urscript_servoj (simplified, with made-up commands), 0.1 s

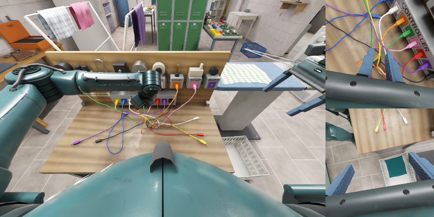R joints 95 85 -82 97 118 -98 -73, 380 -403 315, -3 43 -90, 100 1 -2, 110. L joints 85 22 -95 104 61 -102 129, 473 109 186, 34 35 -87, 74 -67 2, 23. Torso joints 452. Base. Head 0 49. Camera 107 0 577, 66 0 -75, 0 -100 0
right: servoj([1.6629, 1.4860, -1.4332, 1.6962, 2.0567, -1.7076, -1.2757])
right: rq_move(0)
left: servoj([1.4854, 0.3914, -1.6633, 1.8179, 1.0636, -1.7856, 2.2568])
left: rq_move(202)
set_torso([0.452])
set_base([0.000, 0.000, 0.0000])
set_head([0.0003, 0.8510])

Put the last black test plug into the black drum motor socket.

right: servoj([1.6644, 1.4854, -1.4320, 1.6966, 2.0566, -1.7093, -1.2737])
left: servoj([1.4732, 0.4732, -1.6972, 1.8698, 1.0916, -1.8003, 2.3942])
left: rq_move(201)
set_base([0.000, 0.000, -0.0001])
